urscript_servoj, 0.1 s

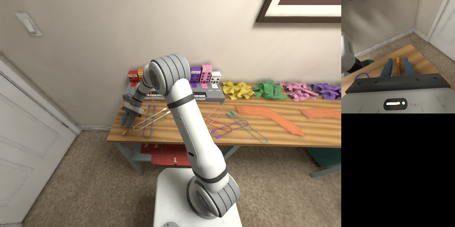R joints -35 40 96 49 83 39, 366 413 46, -74 40 -55, 47 88 0, 31. Torso joints 350. Base. Camera 1 151 578, 65 1 -76, 2 -100 0
servoj([-0.6041, 0.6896, 1.6711, 0.8487, 1.4510, 0.6792])
rq_move(184)
set_torso([0.350])
set_base([0.000, 0.000, 0.0000])

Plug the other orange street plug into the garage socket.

servoj([-0.6199, 0.7024, 1.6932, 0.8625, 1.4203, 0.6604])
set_base([0.000, 0.000, 0.0006])
